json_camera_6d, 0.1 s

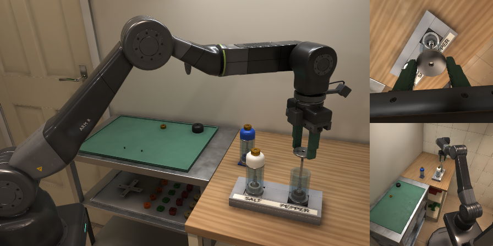R 299 65 786, 7 90 42, 28 39 -88, 49. Base. Camera 603, -7 -90 -43
{"arm": {"position": [0.299, 0.065, 0.786], "rotation": [0.957, -0.178, 0.228, 0.281, 0.390, -0.877], "gripper": 0.049}, "base": [0.000, 0.000, 0.000]}

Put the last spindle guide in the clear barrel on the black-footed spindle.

{"arm": {"position": [0.299, 0.066, 0.787], "rotation": [0.957, -0.180, 0.227, 0.281, 0.390, -0.877], "gripper": 0.039}, "base": [0.000, 0.000, 0.000]}
